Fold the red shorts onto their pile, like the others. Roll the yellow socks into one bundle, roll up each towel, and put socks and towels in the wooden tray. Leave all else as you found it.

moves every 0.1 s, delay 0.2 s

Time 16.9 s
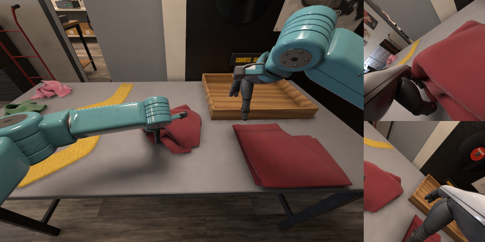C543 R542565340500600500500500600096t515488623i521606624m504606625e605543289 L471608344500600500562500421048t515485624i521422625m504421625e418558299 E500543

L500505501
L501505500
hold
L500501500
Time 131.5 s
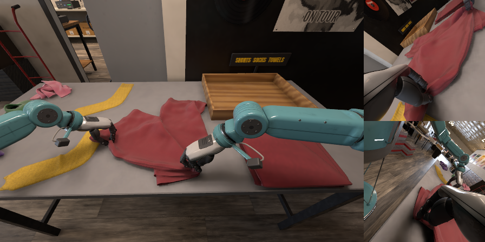C543 R511604308500600499400500501000t504549620i520539621m504566624e603549290 L427611342500600501429501429006t515466626i522444626m504446626e374559264 E500543

Lt503467486i498522491m501510495
Lt505464483i498524489m501512494
Lt506467484
hold
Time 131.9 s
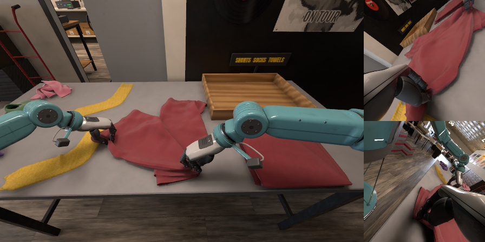C543 R511604308500600499400500501000t504549620i520539621m504566624e603549290 L427612342500600500429501429000t513462624i520447626m504447625e374559264 E500543

hold
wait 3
L499497500
L500489500
L502478501
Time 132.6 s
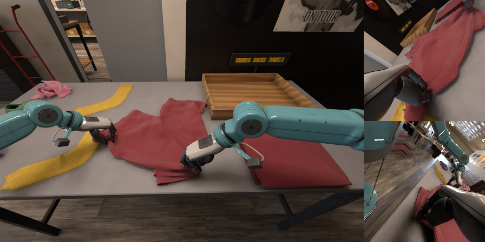C543 R511604308500600499400500501000t504549620i520539621m504566624e603549290 L427611342500600500429500429000t514462624i521448626m504447625e374559264 E500543

L504471502
L505469504
L507470507501500499500
L509471510502499498500
